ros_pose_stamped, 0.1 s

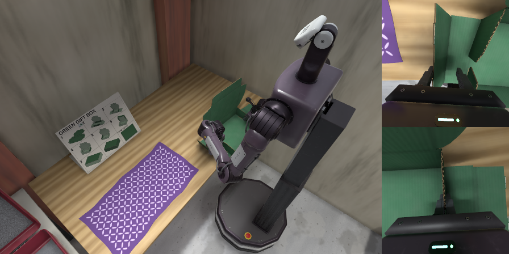R 338 -267 798, 41 -3 -91, -6 -100 0, 3. L 333 106 841, -1 -1 -100, -9 -100 1, 55. Base. Camera -84 854 2073, 40 -50 -77, -77 -64 1
right_pose: {position: {x: 0.3377, y: -0.2674, z: 0.7978}, orientation: {x: 0.978, y: -0.031, z: 0.208, w: 0.008}}
right_gripper: {position: 0.0030}
left_pose: {position: {x: 0.3334, y: 0.1059, z: 0.8413}, orientation: {x: 0.999, y: -0.047, z: -0.003, w: 0.006}}
left_gripper: {position: 0.0554}
base: {forward: 0.0000, left: 0.0000, turn_left: 0.000}

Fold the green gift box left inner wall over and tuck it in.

right_pose: {position: {x: 0.3355, y: -0.2666, z: 0.7869}, orientation: {x: 0.979, y: -0.029, z: 0.202, w: 0.006}}
right_gripper: {position: 0.0045}
left_pose: {position: {x: 0.3340, y: 0.1047, z: 0.8410}, orientation: {x: 0.999, y: -0.047, z: -0.002, w: 0.006}}
left_gripper: {position: 0.0553}
base: {forward: 0.0001, left: 0.0001, turn_left: 0.000}
